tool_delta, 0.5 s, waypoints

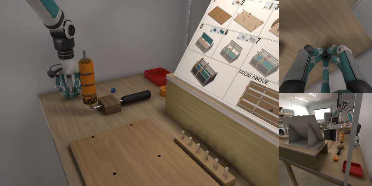R -278 432 857, 0 100 -1, -29 1 96, 22, tips 0 -20 146, 19 -6 145, 12 16 145, -10 15 145, -17 -6 145. Base. Camera 455, 0 45 89, 100 0 0

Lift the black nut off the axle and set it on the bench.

R500500505500500500502t500499500i500499501m501500500r500501500l499500500 B500500500
